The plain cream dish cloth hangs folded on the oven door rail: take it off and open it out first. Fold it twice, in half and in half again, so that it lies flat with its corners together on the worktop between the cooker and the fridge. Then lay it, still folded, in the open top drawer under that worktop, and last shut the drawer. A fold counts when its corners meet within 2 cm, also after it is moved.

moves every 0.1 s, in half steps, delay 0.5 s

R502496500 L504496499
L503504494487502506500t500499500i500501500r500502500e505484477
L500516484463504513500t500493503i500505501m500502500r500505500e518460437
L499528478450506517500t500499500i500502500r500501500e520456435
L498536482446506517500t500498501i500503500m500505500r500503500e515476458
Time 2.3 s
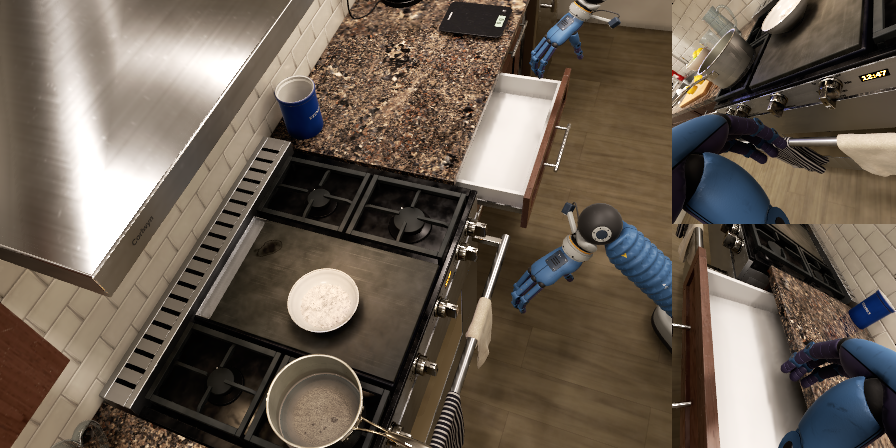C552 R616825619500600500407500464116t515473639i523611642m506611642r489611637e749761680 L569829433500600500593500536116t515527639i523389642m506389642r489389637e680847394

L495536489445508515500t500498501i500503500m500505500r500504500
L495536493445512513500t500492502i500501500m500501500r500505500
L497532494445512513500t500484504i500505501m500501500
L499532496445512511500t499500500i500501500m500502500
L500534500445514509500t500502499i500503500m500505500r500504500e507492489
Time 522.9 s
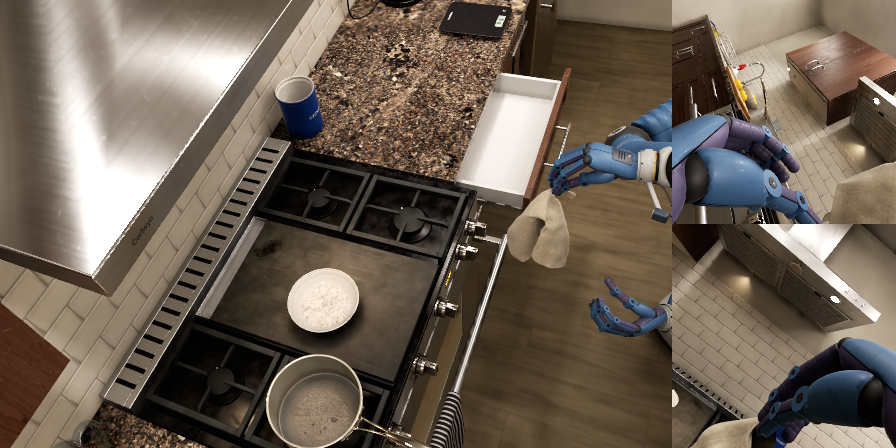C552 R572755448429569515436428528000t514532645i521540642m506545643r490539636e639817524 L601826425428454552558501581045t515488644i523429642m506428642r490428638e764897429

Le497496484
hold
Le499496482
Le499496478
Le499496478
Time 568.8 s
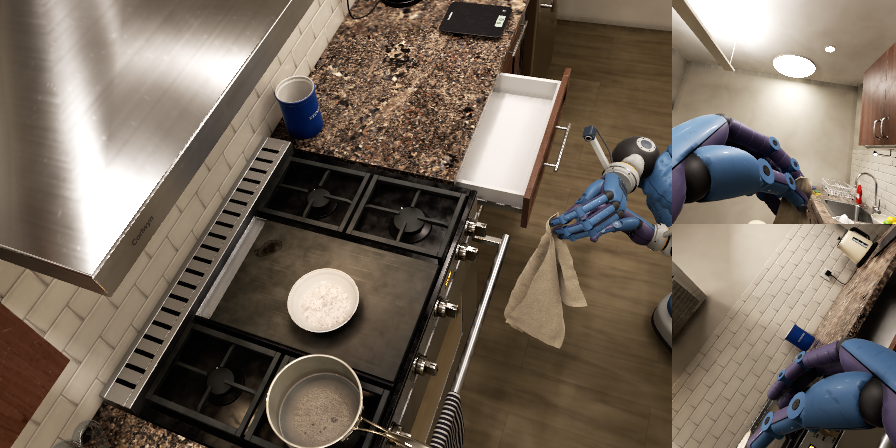C552 R598810459408476468467500595036t515516644i523567642m506568642r489568638e686884553 L563741417410525463485560579000t513463643i523454642m506452642r490458638e694770372

hold
hold
hold
hold
hold
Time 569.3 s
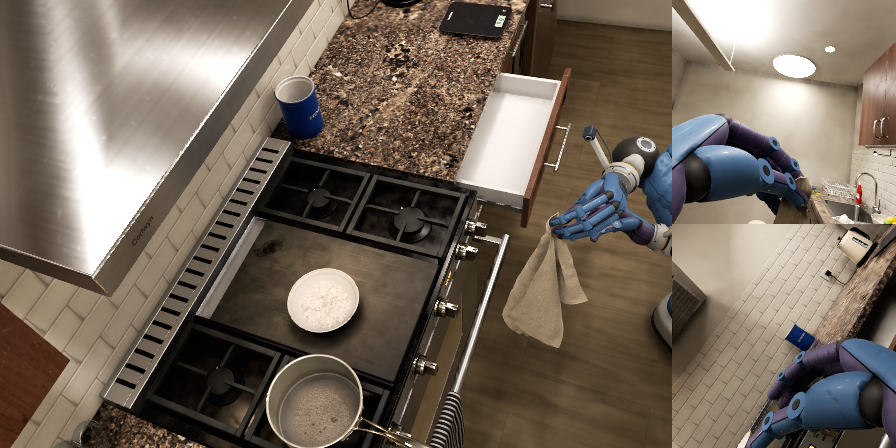C552 R598810459408476468467500595036t515516644i523567642m506568642r489568638e686884553 L563741417410525463485560579000t513463643i523454642m506452642r490458638e694770372

hold
hold
hold
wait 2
R504496494
R508488462500506502500t500498500i500502500m500502500r500502500
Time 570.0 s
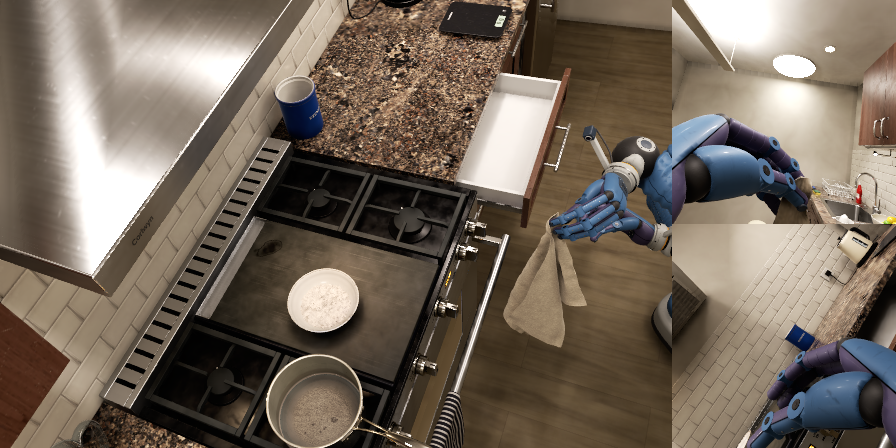C552 R598810459408476468467500595036t515516644i523567642m506568642r489568638e686884553 L563741417410525463485560579000t513463643i523454642m506452642r490458638e694770372

R512478427500514504500e493478410
R515472409498516504500t500496500i500503500m500503500r500503500e490468390
R515472407498516504500t500498500i500501500m500501500r500501500e492466388
R515476409500516502500t500497500i500503500m500503500r500503500e475454401
R513474411500516502500i500502500m500502500r500502500e444430419
R506472416498516504500t500497500i500503500m500503500r500503500e430412427
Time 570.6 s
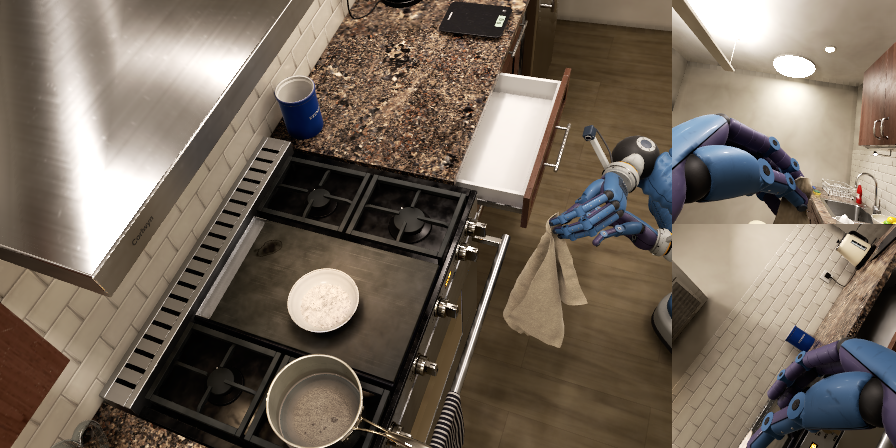C552 R599809453408475471470500596038t515515644i523568642m506569642r489569638e686884549 L563741417410525463485560579000t513463643i523454642m506452642r490458638e694770372

R496476422498516502500e434408429
R485478433500514500500e443410437
R475482445500512500500e449414445
R467482452500512500500e463422446
R464484454500512498500e487436437
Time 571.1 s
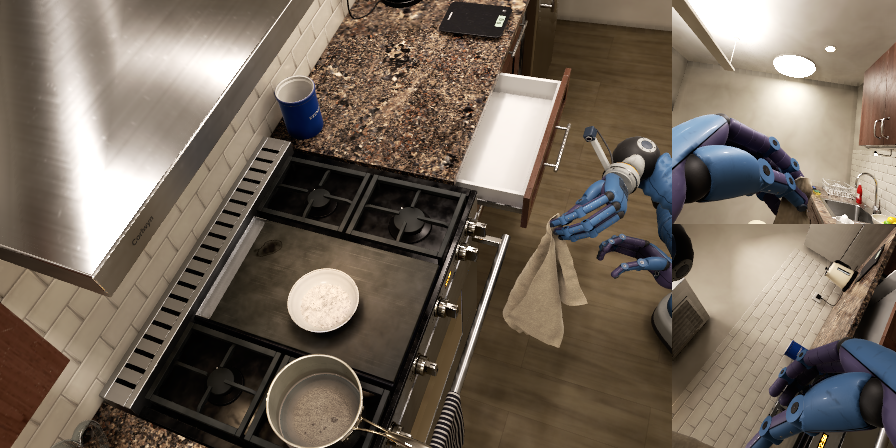C552 R602803431405472485484500599046t515511644i523572642m506572642r489573638e679871522 L564741416410525463485560579000t513463643i523454642m506452642r490458638e694770372

R460484456500512498500
R462486458500510498500
R479490475500506498500
R496494494
L500496506498500500500
